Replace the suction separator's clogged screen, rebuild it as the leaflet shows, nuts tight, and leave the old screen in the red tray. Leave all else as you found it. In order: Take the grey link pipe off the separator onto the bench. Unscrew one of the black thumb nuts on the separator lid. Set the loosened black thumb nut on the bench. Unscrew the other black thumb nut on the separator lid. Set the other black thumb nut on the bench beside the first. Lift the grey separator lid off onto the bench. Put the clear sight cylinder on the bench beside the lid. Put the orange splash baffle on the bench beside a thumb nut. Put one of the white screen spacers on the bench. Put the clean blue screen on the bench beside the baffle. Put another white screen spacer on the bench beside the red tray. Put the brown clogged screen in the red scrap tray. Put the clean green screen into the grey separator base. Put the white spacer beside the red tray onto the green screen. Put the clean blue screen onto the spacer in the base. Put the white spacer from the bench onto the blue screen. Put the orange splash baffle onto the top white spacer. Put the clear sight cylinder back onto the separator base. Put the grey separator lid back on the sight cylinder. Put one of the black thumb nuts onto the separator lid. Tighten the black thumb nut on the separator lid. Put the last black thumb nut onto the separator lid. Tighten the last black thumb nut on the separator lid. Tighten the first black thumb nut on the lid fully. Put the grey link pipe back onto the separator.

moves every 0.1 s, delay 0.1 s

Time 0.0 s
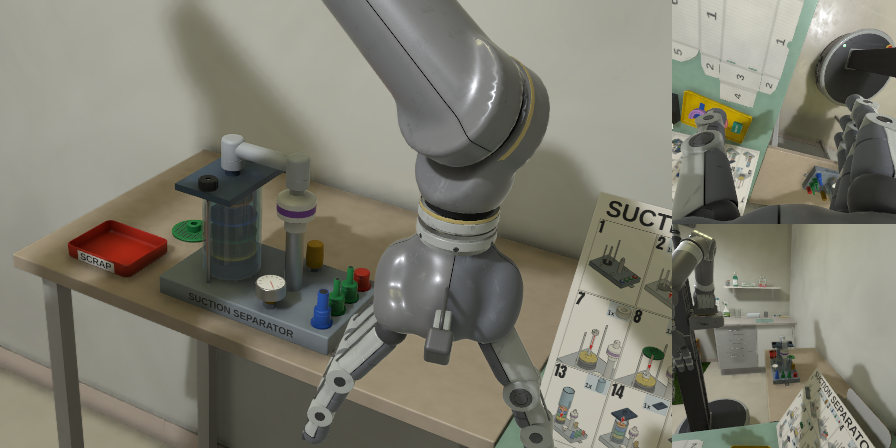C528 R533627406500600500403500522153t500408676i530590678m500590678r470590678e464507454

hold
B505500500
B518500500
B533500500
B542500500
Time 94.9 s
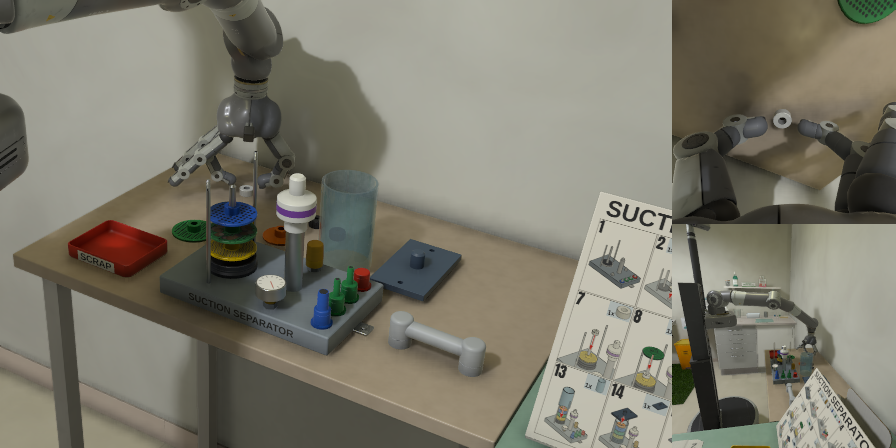C528 R472687640497600500400497497037t500468659i530625657m500527660r470625657e458569555

R499456470e518451473
R499458465
R500460461
R500463458
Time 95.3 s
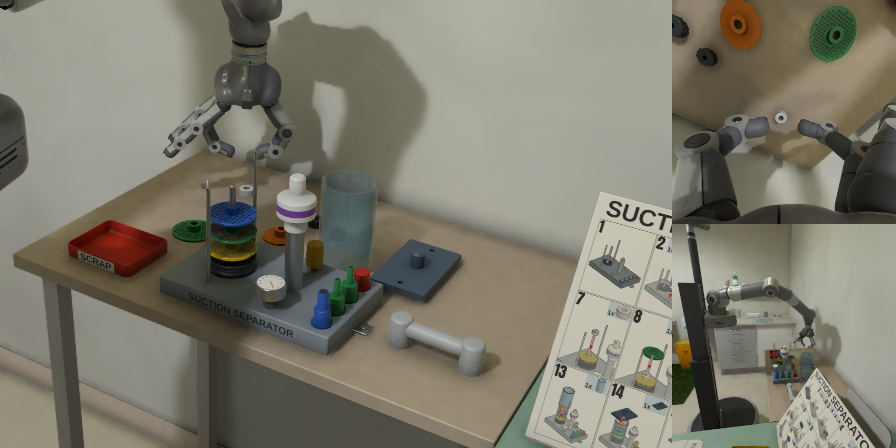C528 R472668628497600501400497497035t500470658i530625657m500527660r470625657e466547543

R499466457
R499468455e505462462
R499470454e503465460
R499473452e500467460
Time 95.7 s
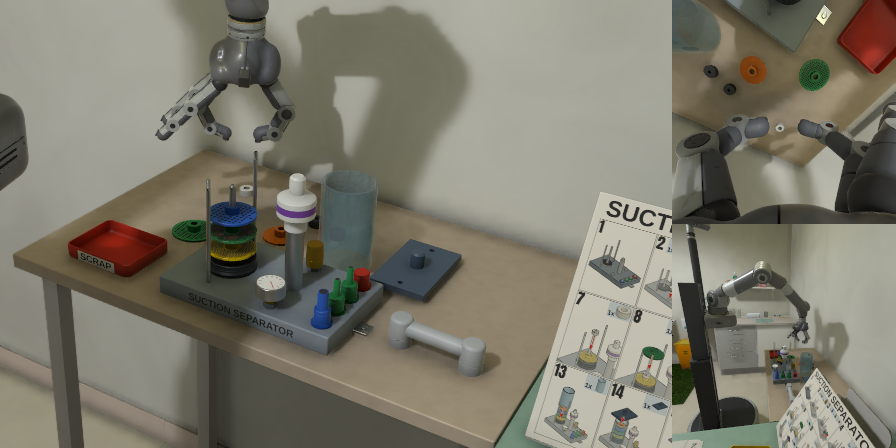C528 R473653609497600501400497497035t500470658i530625657m500527660r470625657e469528527

R499476450
R499479449
R500484448
R500492449
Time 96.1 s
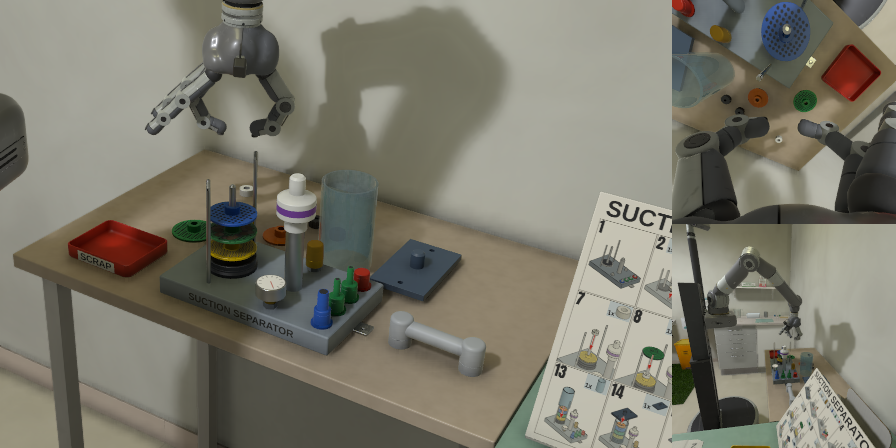C528 R473642587497600501400497497035t500470658i530625657m500527660r470625657e468513508

R499502452e496487468
R499515463
R500527474
R500536487
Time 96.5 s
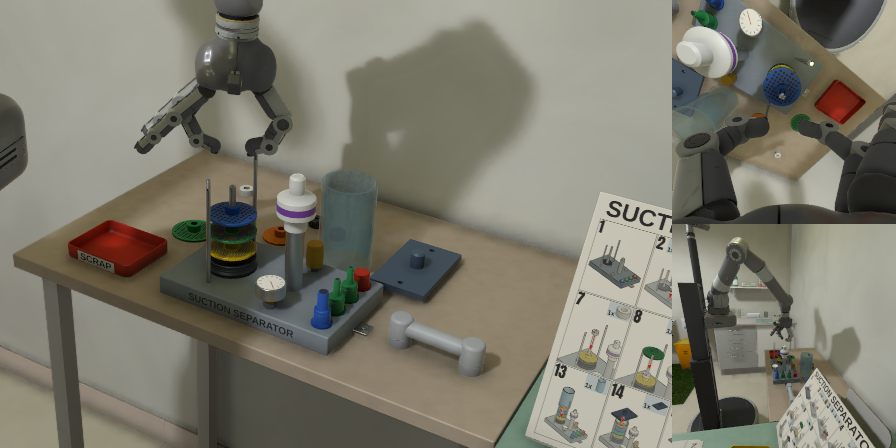C528 R474643567497600501400497497035t500470658i530625657m500527660r470625657e467506495

R500538496
R500532499
R500523499
R500515500
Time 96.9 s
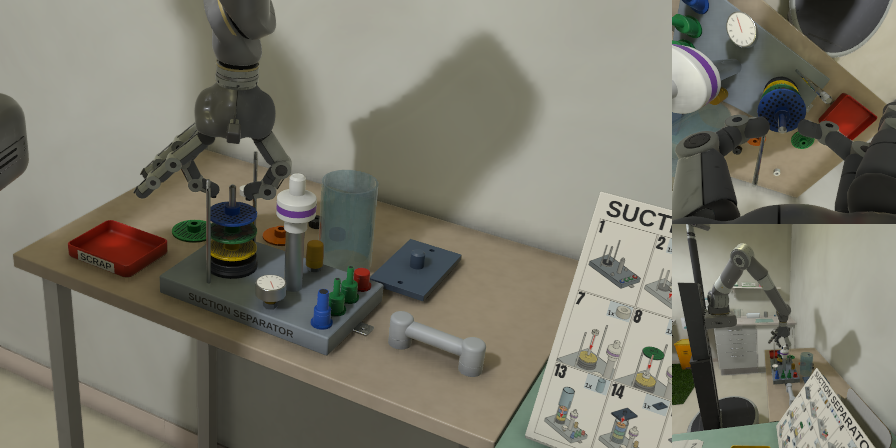C528 R474658563496600500400496497035t500470658i530625657m500527660r470625657e472514499

R500509500
R500505500
hold
hold
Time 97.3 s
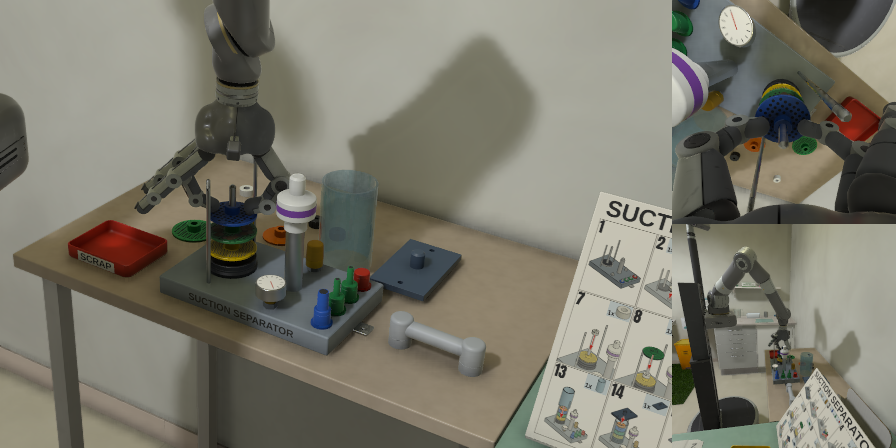C528 R474663563497600500400497497035t500470657i530625657m500527660r470625657e474517501

Rt500503500m500496500
Rt500504500m500495500
Rm500495500
Rt500504500m500495500
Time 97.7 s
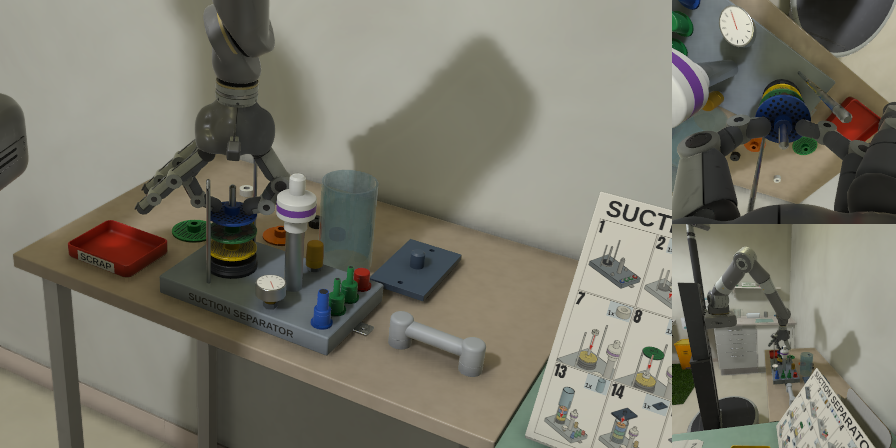C528 R474663563497600500400497497029t500472658i530625657m500524660r470625657e474517501

Rm500495500
Rt500503500m500495500
Rt500503500m500495500
Rt500504500m500499500
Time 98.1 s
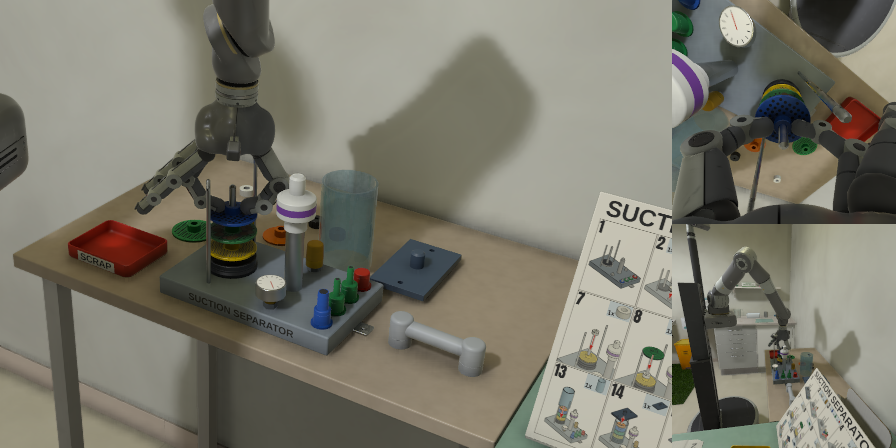C528 R474663563497600500400497497021t500475658i530625657m500519660r470625657e474517501

Rt500499500
Rt500500499i500497502m500497498r500498502
Ri500494505m500496498r500495504
Rt500501500i500493506r500494505
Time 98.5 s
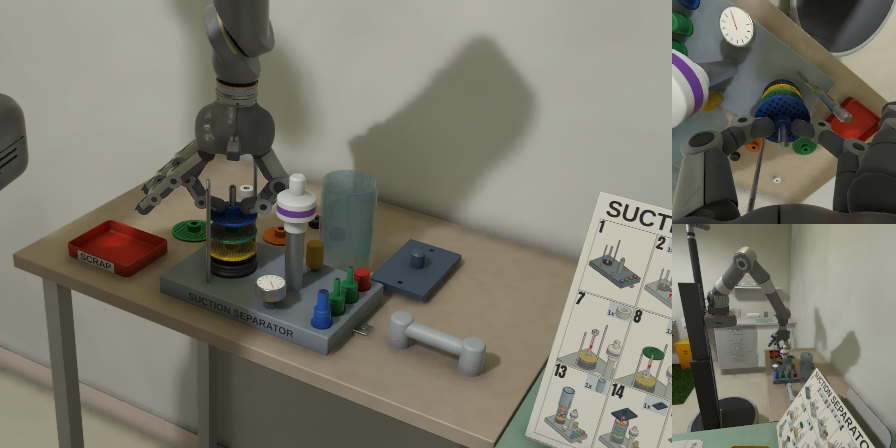C528 R474663563497600500400497497019t500476657i530623658m500518660r470624658e474517501

Rt500502500i500494505r500495504
Ri500492506r500493505
hold
R500499500i500495503m500497499r500494504
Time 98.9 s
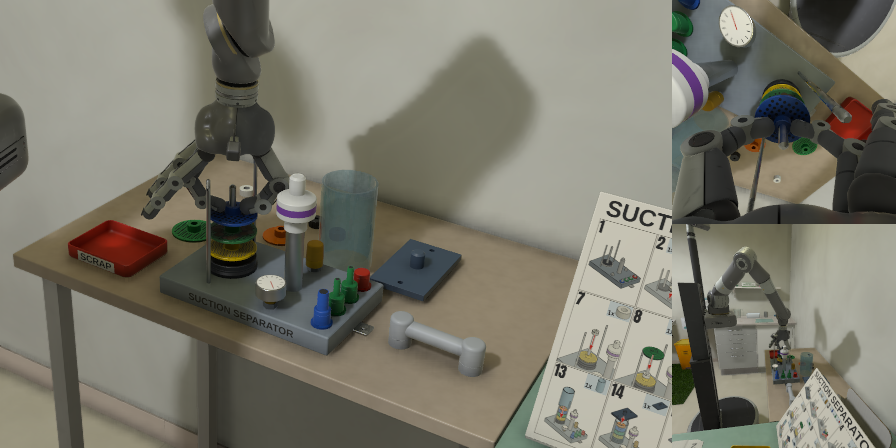C528 R474663563497600500400497497019t500476658i530614665m500518660r470616664e474517501

R500494500r500496503e500499496
R500488500e498495493
R499481500e494489492
R499476500e491486490
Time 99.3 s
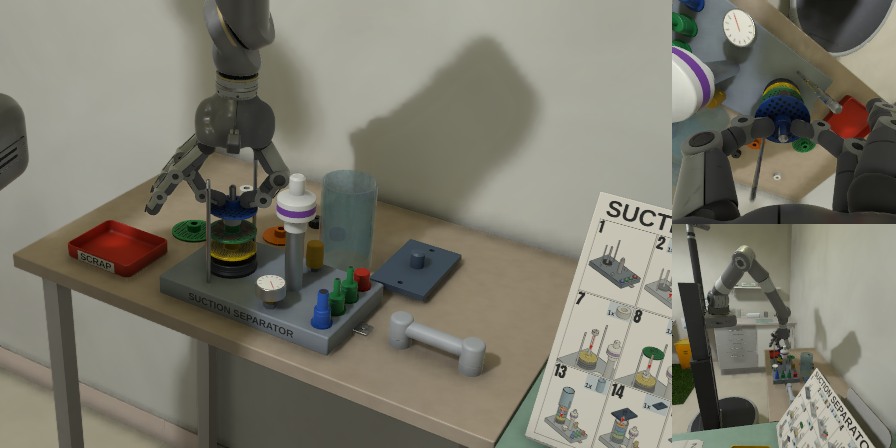C528 R474659563497600500400497497018t500476658i530611667m500518660r470611667e473515500

R500474501
R500474501
R500470504500501500500
R501468509499502500500
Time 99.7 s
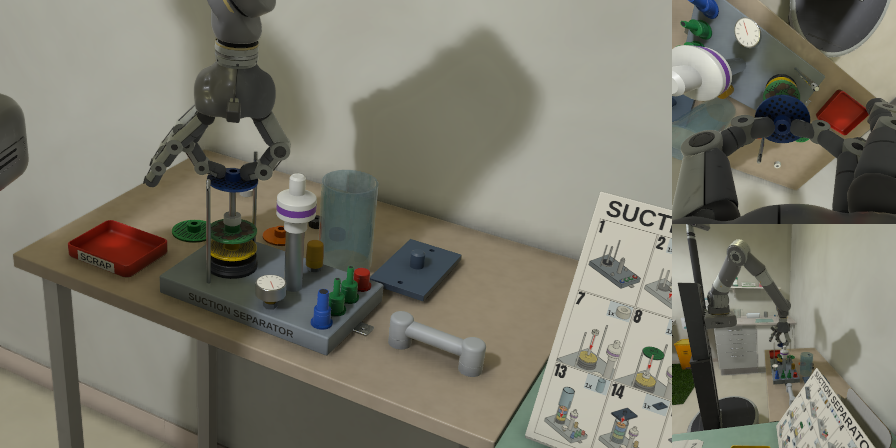C528 R474648563497600500400497497018t500476658i530611667m500518660r470611668e469509495

R503472520499503500500
R504480531500503501500
R506492541500503501500
R507504547500504500500e511521532
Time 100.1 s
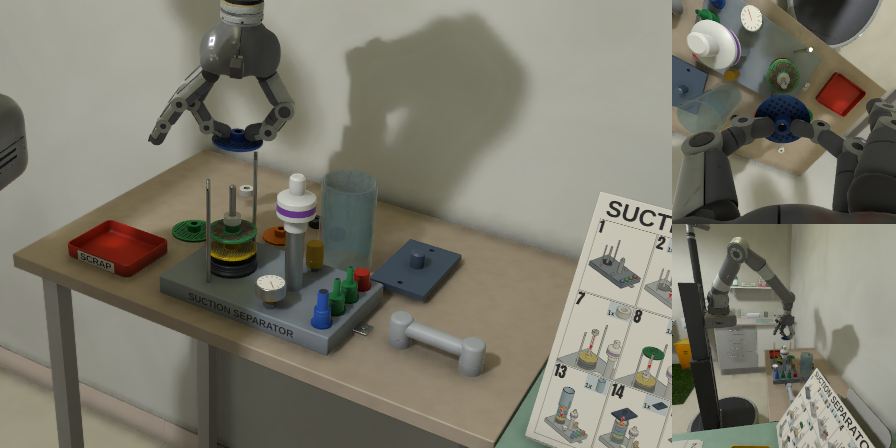C528 R475637574496600500400496501018t500476658i530611667m500518660r470611668e465505496

R506514549500504500500e513528537
R506521547500504499500e510530539
R506526544500504499500
R506530542501504499500
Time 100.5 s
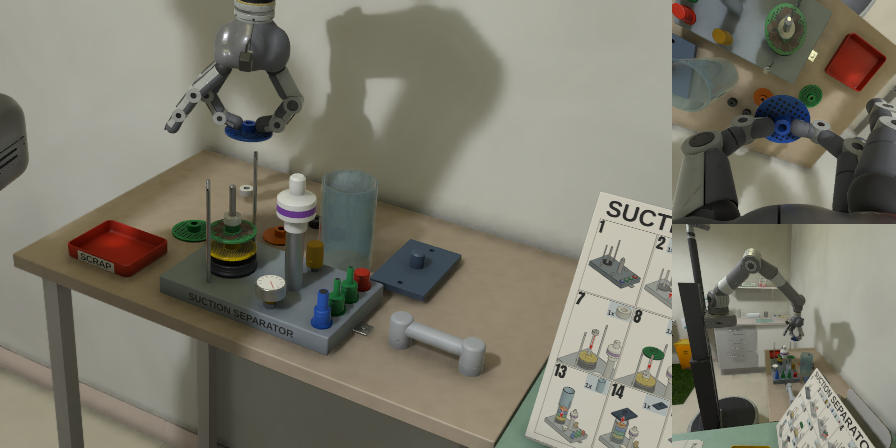C528 R477644595496600499400496508018t500476658i530611667m500518660r470611668e469516513

R505534539501504499500
R505538536501504499500
R505541532501504499500
R504543528501504499500
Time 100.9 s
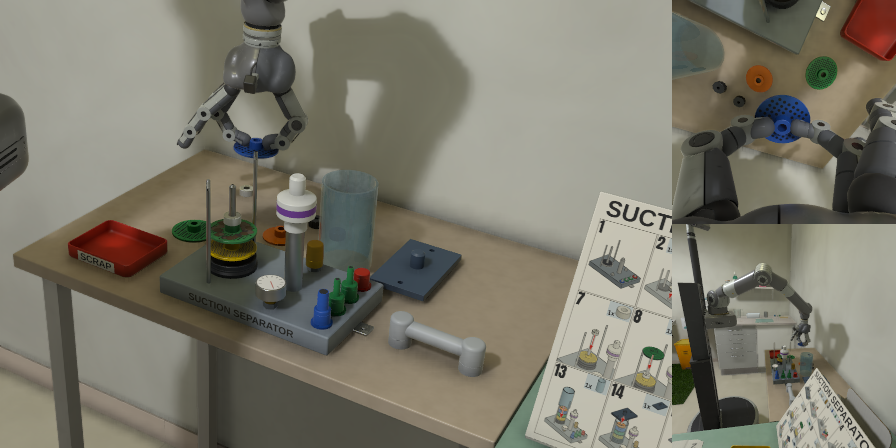C528 R478659612496600499401496514018t500476658i530611667m500518660r470611668e470533529

R504546523501504499500e500543523
R504547519501504499500
R502543513501503499500
R501537508502502499500
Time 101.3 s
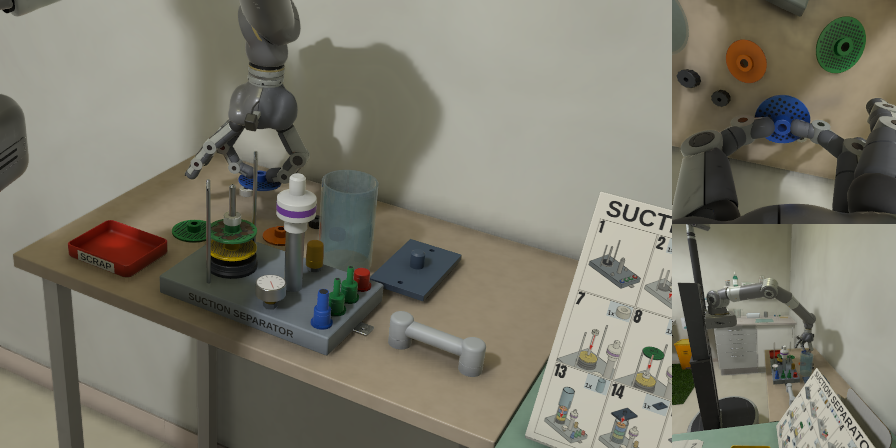C528 R479679622496600499402496520018t500476658i530611667m500517660r470611668e469552541

R501529503502502499500
R502521501
R501514500
R500509500500500500500m500498499
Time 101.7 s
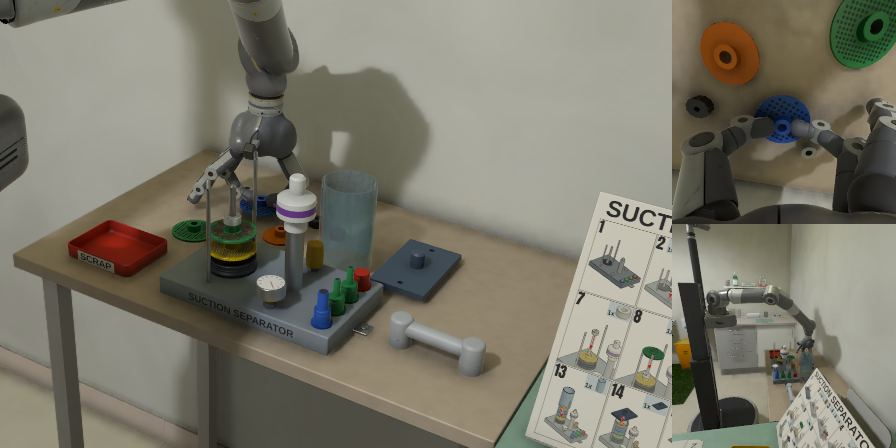C528 R480691624497600501403497522018t500476658i530611667m500517660r470611668e468562545

R500504500t500501500m500499500
Rt500499500m500501500
R500500499t500497500m500502500
Rt500496500m500503500
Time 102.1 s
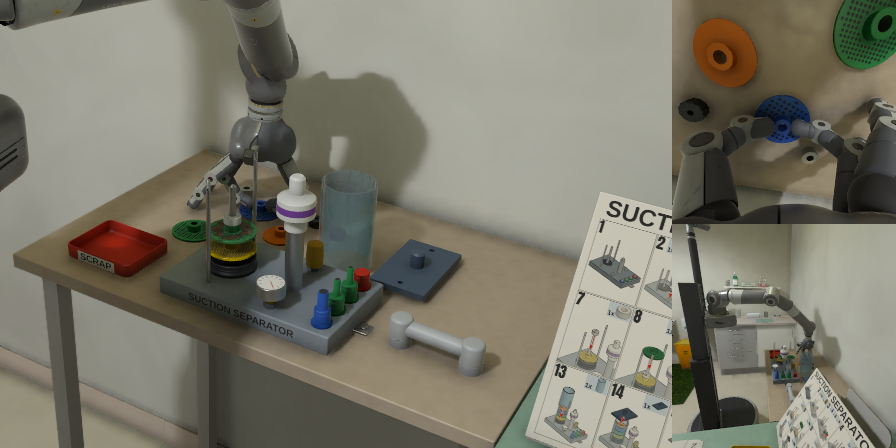C528 R480692624497600501403497522020t500476658i530611667m500519660r470611668e468564545

Rt500495500m500504499
Rt500495500i500507496m500508500r500507495
Ri500510493r500510493
Rt500499500i500510492r500511492
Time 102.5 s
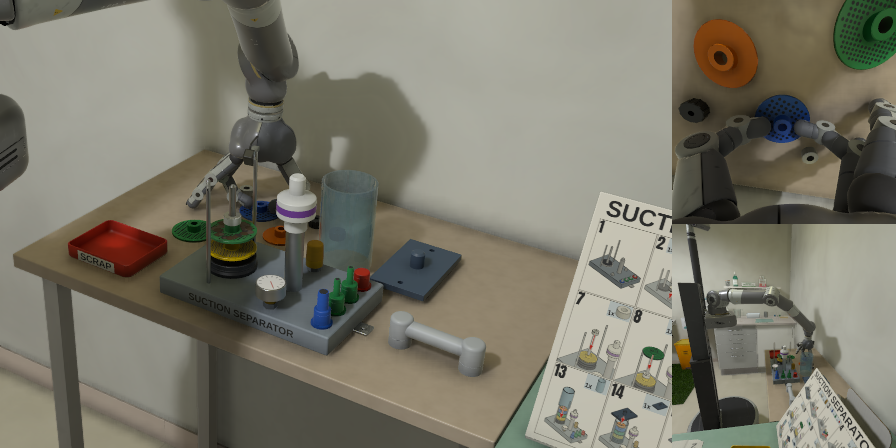C528 R480692623497600501403497522031t500471658i530615665m500524660r470614665e468564545

Ri500506495r500507494
Ri500505496r500504497
Rr500503497
Ri500504497
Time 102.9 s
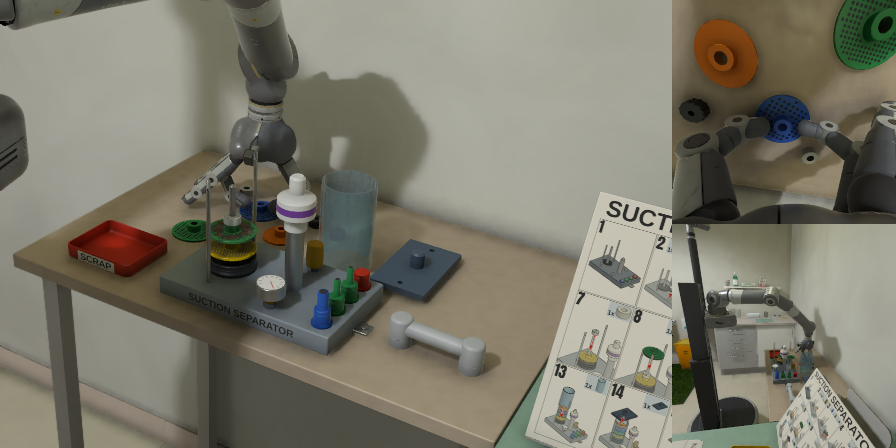C528 R480692623497600501403497522034t500470658i530622660m500527660r470622659e468564545

hold
hold
R500494500
R500486500
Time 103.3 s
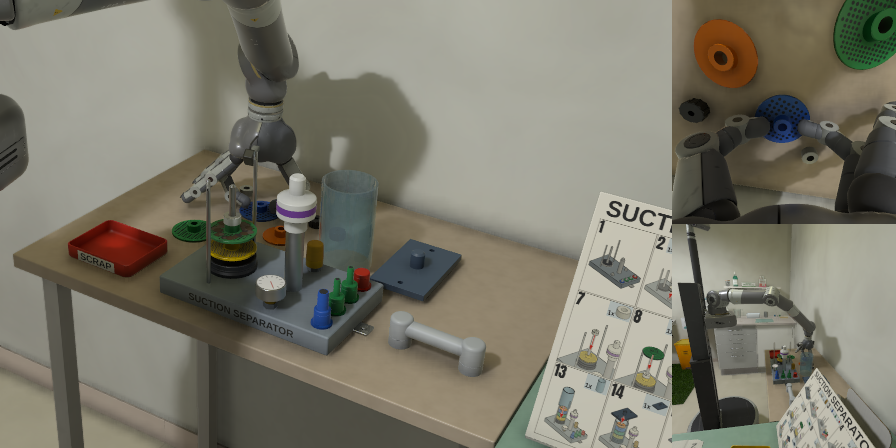C528 R480692623497600501403497522034t500470658i530624658m500527660r470624657e468564545

R500474498500499500500
R499464494500498500500e505472488
R498456489500497500500
R497454482500496500500
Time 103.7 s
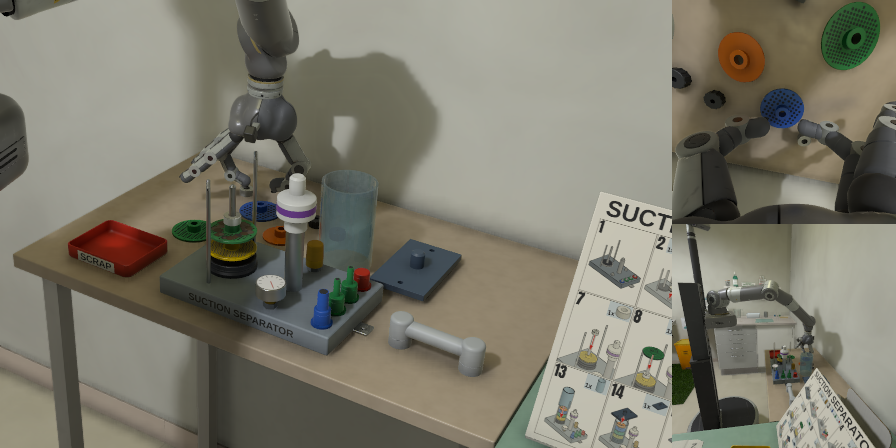C528 R480679622497600501402497520034t500470658i530624658m500527660r470625657e469555542

R496454476500496501500
R496457471499496501500
R496460466499496501500
R495463463499496501500e501463465
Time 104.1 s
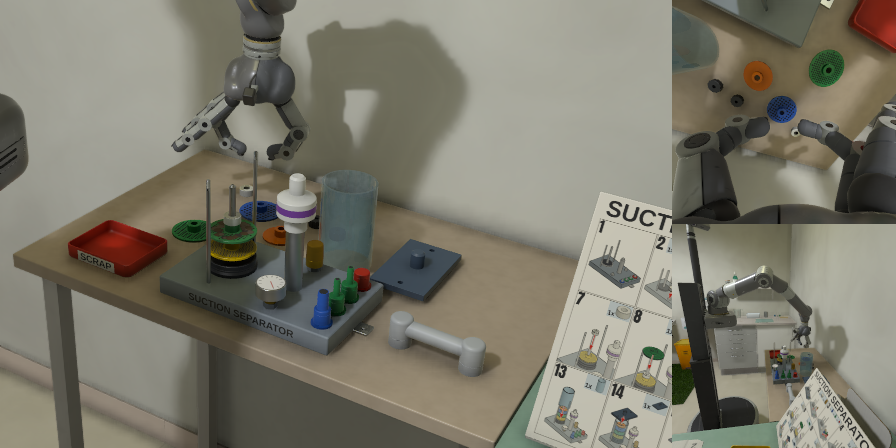C528 R478660610497600501401497514034t500470658i530624658m500527660r470625657e471536531

R494466460499495500500e499465463
R494470458499495501500
R494474456499496501500
R494478454499496501500
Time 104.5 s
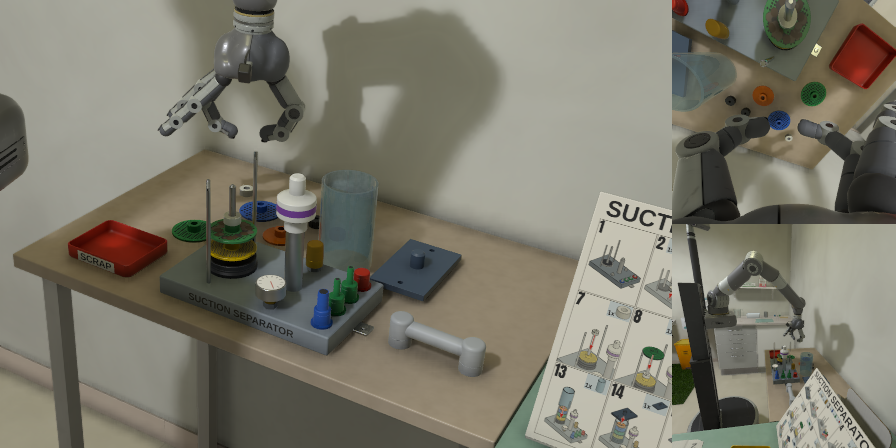C528 R477645592497600501400497507034t500470658i530624658m500527660r470625657e470519515

R493485452499496501500
R494493452499496501500
R494504458499497501500
R495516467499497501500e503499482
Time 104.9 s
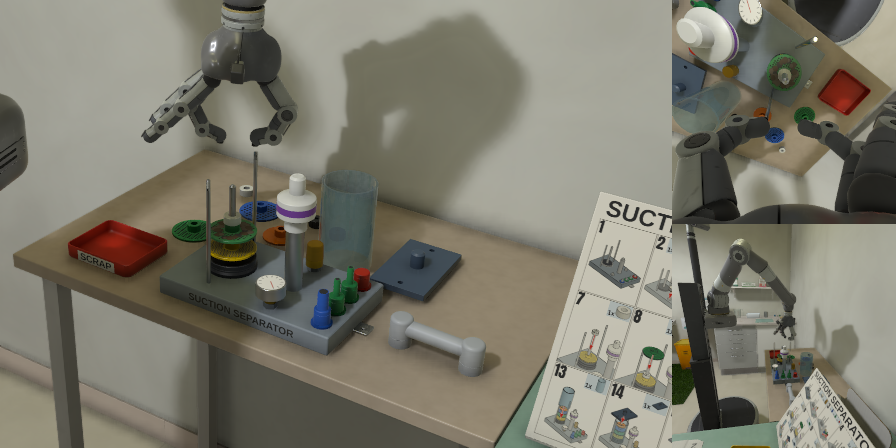C528 R475640572497600500400497501034t500470658i530624658m500527660r470625657e466507499

R497530479500497500500e511511495
R499539488500498500500
R500540495
R500537499
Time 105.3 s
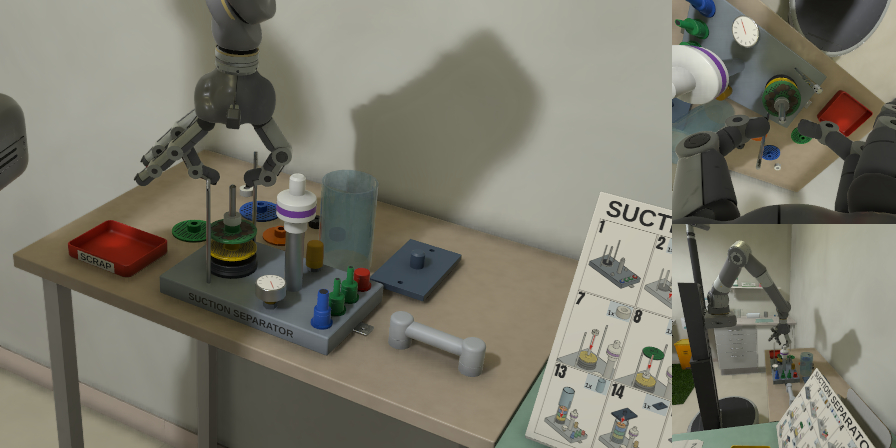C528 R474654563497600500400497497034t500470658i530624658m500527660r470625657e470510496

R499529500
R500520500
R500513500500499500500
R500509500
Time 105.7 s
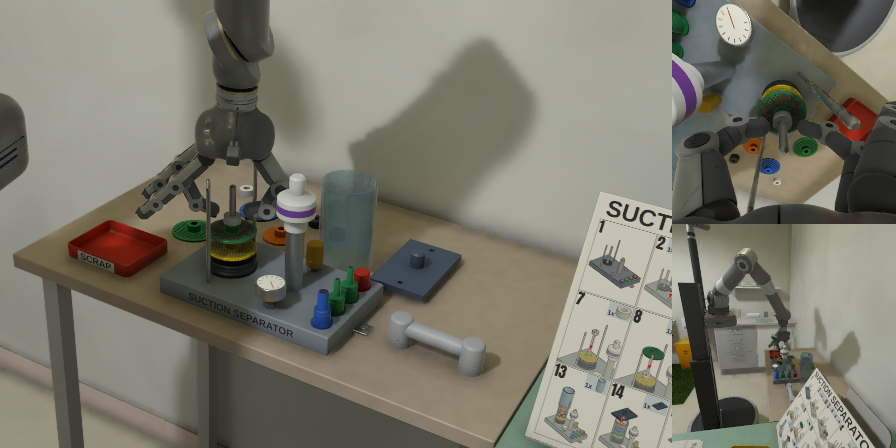C528 R474666563496600500400496497034t500470658i530624658m500527660r470625657e474518502

R500505500
hold
hold
Rt500504500m500496500
Rt500505500m500495500
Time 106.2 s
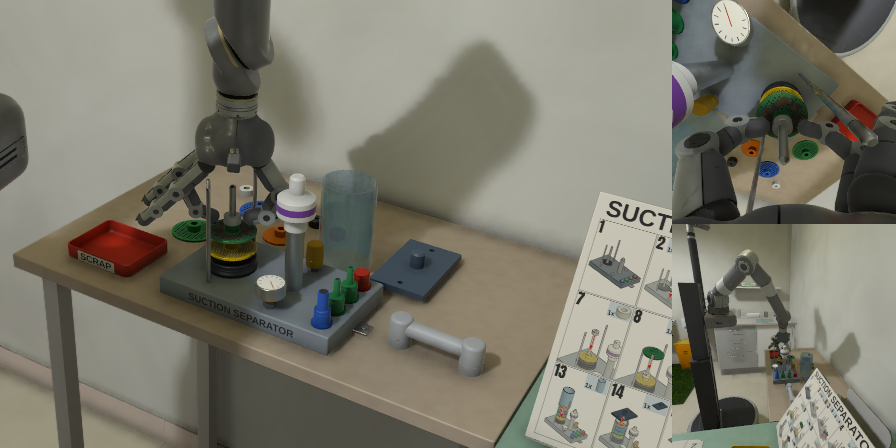C528 R474667563496600500400496496034t500470658i530624658m500527660r470625657e475520503

Rm500495500
Rt500503500m500495500
Rt500503500m500495500
Rm500495500
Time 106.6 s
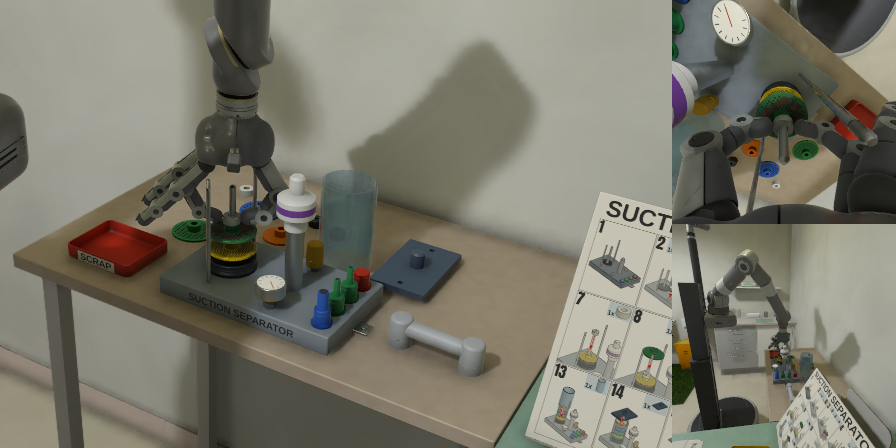C528 R474667563496600500400496496024t500475658i530624658m500522660r470625657e475520503

Rt500499500m500499500
Rt500499499i500499501m500498498r500496503
Ri500497502r500493506
Rt500502499i500496503m500497498
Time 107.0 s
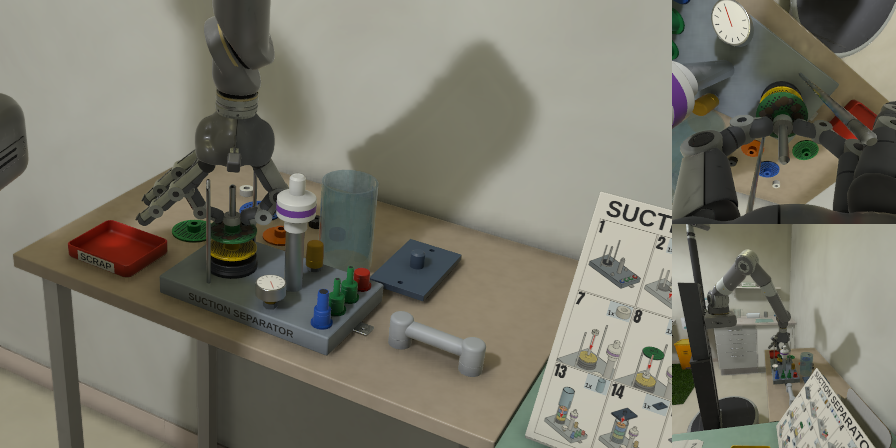C528 R474667563496600500400496496022t500475658i530623658m500520660r470624658e475520503

Ri500497503m500498500r500494505
Ri500494505r500495504
Rr500496503
R500499500i500497502m500497499r500497502
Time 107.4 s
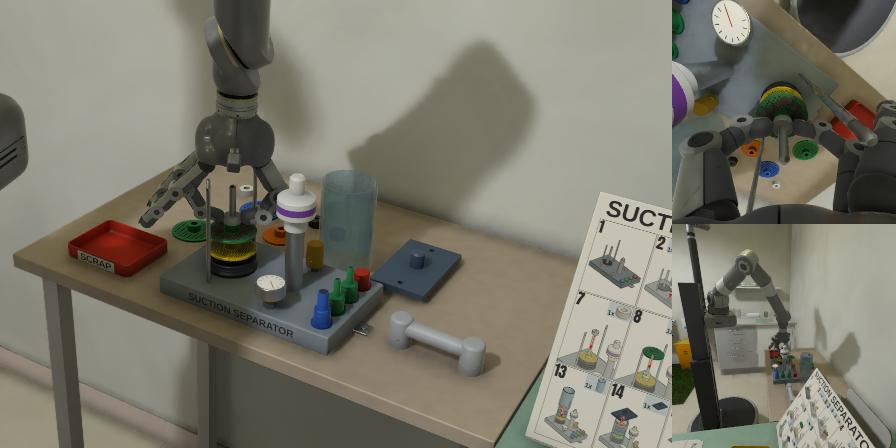C528 R474667563496600500400496496022t500475657i530619662m500520660r470616664e475520503

R500494500
R500487500i500499500
R499480500i500498501
R499476500e493486488
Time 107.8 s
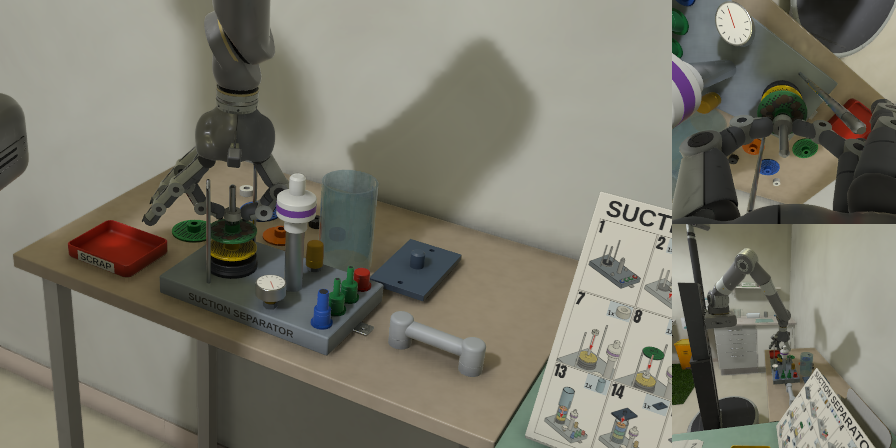C528 R474665563496600500400496496021t500475658i530615665m500519660r470613666e474518502

R500474500e492486487
R500474500e491485488
R499473501e490485490
R496473503e489485492
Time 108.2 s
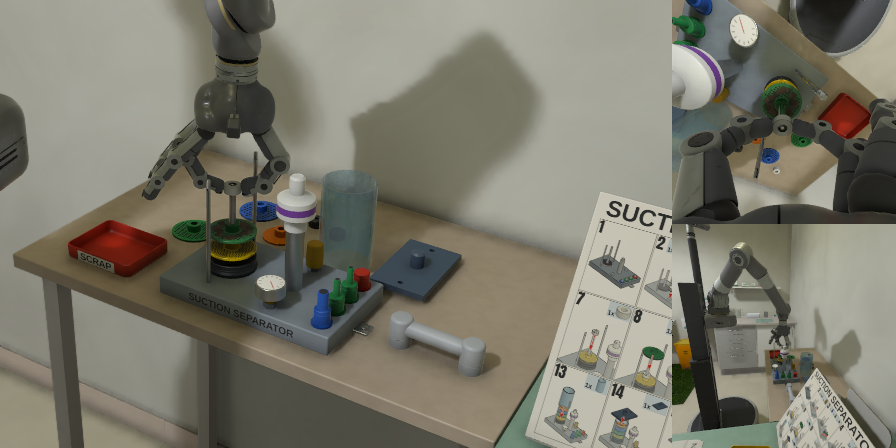C528 R474653563497600500400497496021t500475658i530613666m500519660r470613666e470511497

R489477510e489488499
R481483517e491492508
R472494525e494497520
R465505531e497504530
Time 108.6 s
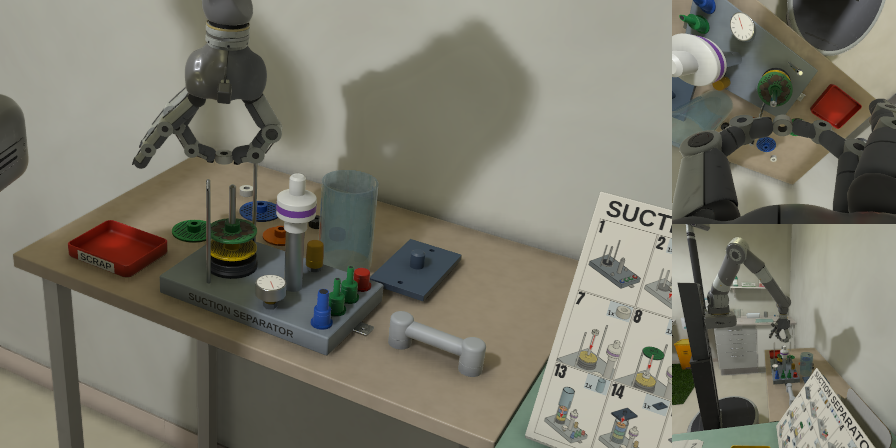C528 R469643567497600500400497496021t500475658i530613666m500519660r470613666e466505496

R463514533e498510537
R463520533e499514539
R465523531e499517540
R466526530e497520541
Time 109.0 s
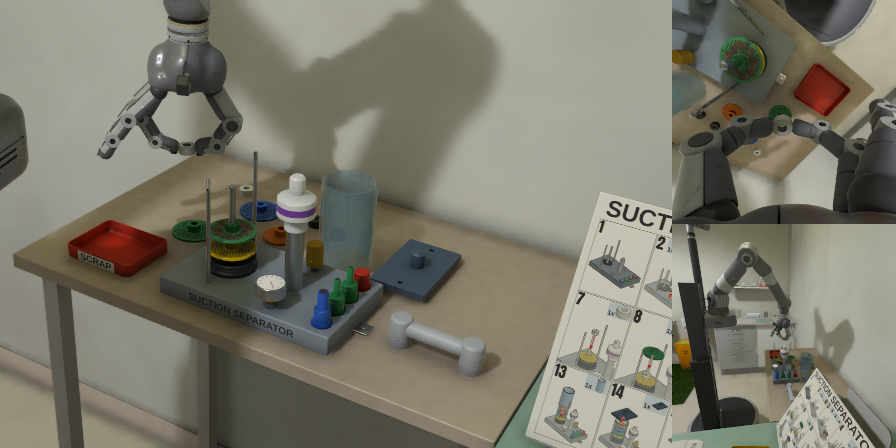C528 R453648581496600500400496496021t500475658i530613666m500519660r470613666e464509512

R467529529e495522541
R468531528e494525540
R469533526e492527539
R471536525e491529538
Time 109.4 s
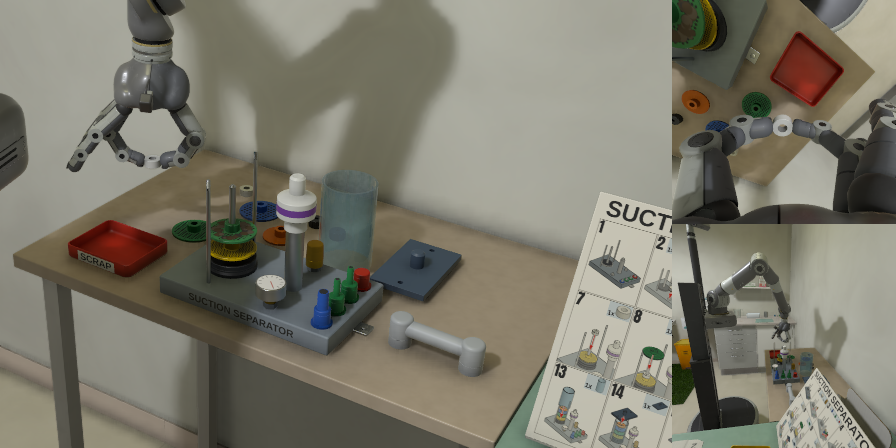C528 R437661593496600499400496497021t500475658i530613666m500519660r470613666e462519530

R474539523e490531537
R478540520e489531533
R483538515e491531527
R488535510e493527520
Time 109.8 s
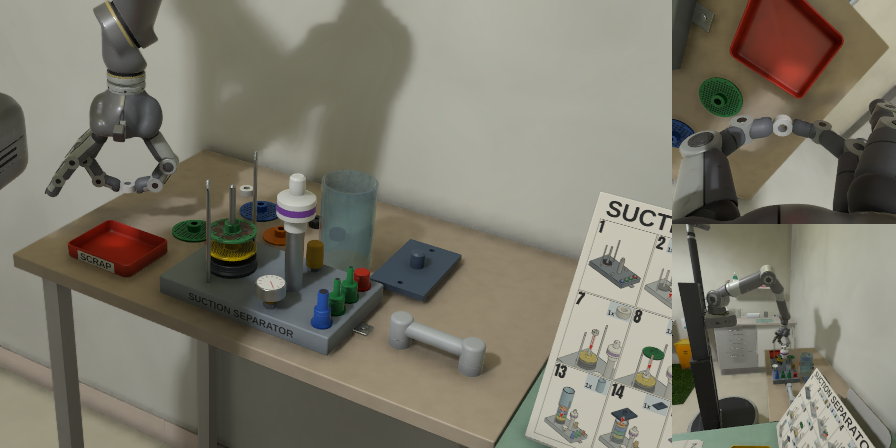C528 R425678603496600499400496496021t500475658i530613666m500519660r470613666e456534547

R494527506e496521513
R498520502e498516508
R500513500e499510505
R500509500m500498499e499506503
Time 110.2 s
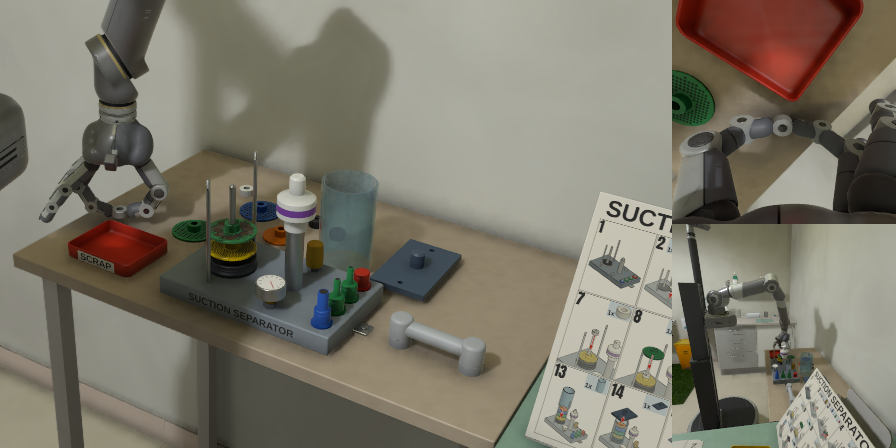C528 R422691606496600499400496496021t500475658i530613666m500519660r470613666e454544553

R500504500t500501500m500499500e500503501
R500501500t500499500m500501500
Rt500497500m500502500
Rt500496500m500504500
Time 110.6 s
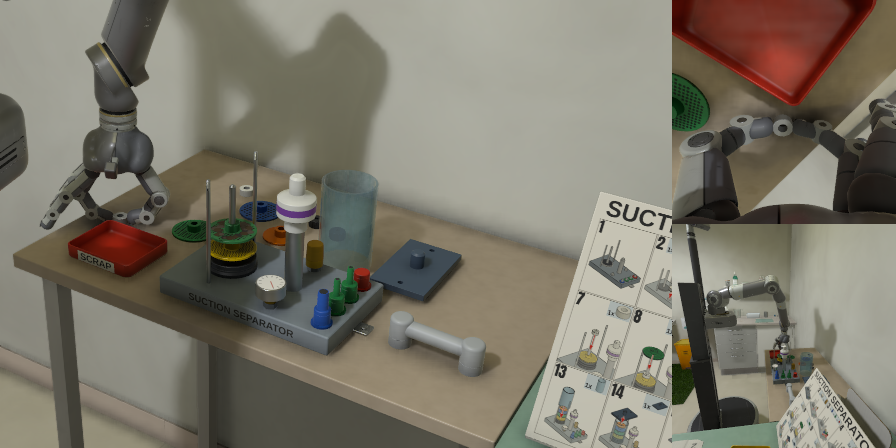C528 R422694606496600500400496496022t500475657i530613666m500520661r470613666e454546554

Rt500495501m500504500
Rt500494501i500505496m500506500r500505496
Rt500494501i500508494r500508494
Rt500495501i500509493r500509493
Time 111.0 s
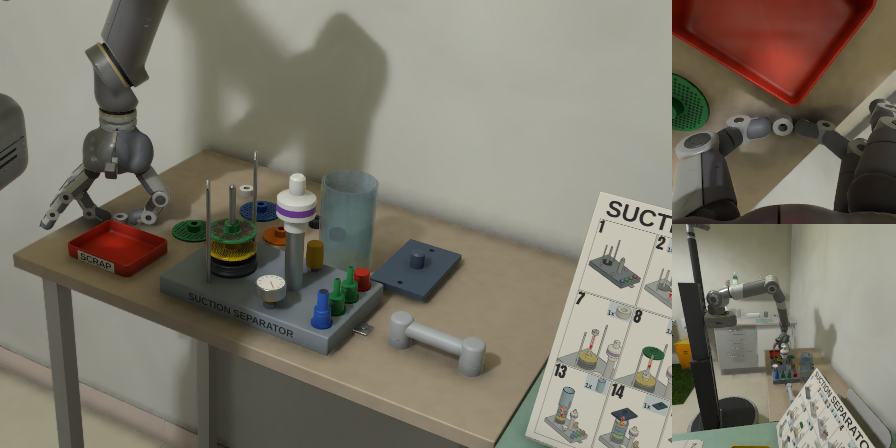C528 R422694606496600500400496496030t500471657i530614665m500525661r470614665e454546554

Rt500496501i500507495r500507495
Ri500504497
Rr500502498
Rr500501499
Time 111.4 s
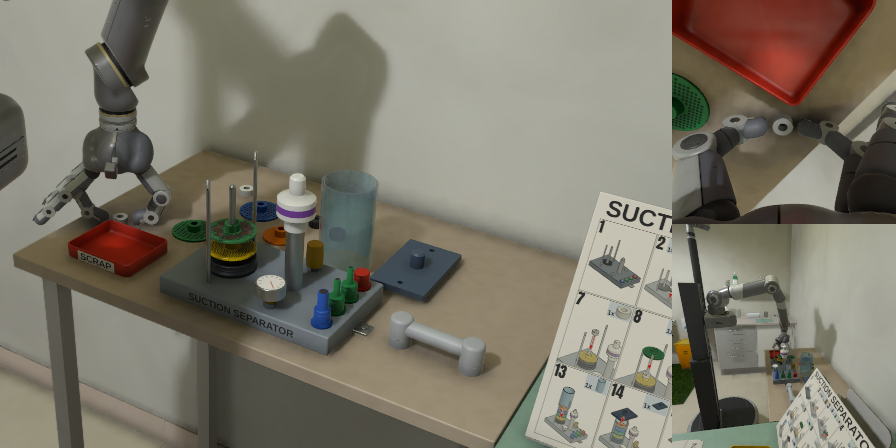C528 R422694606497600500400496496037t500467657i530624657m500527661r470624658e454546554

Rt500499501
Ri500501499
R500499500t500500501
R500494500
R500487499t500501501
R503475497t500503500
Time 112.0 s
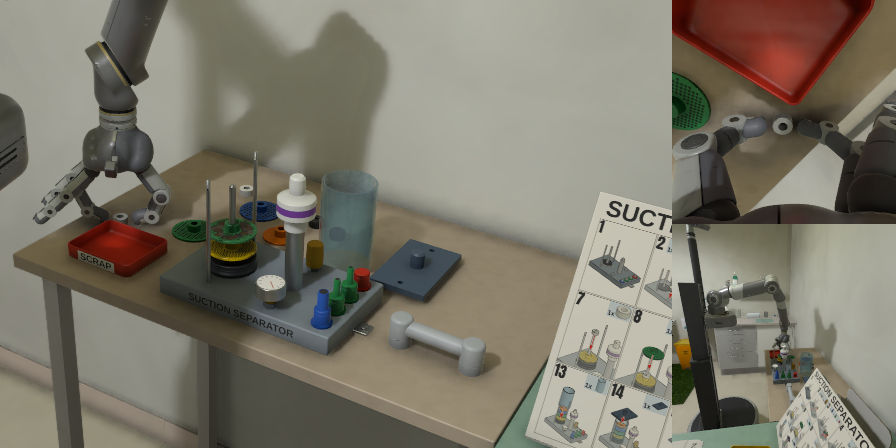C528 R422693606497600500400496496038t500467658i530623658m500527661r470625657e454545554

R506464495t500503499
R512457490t500503499
R518456484e511466469
R523457480e512467464
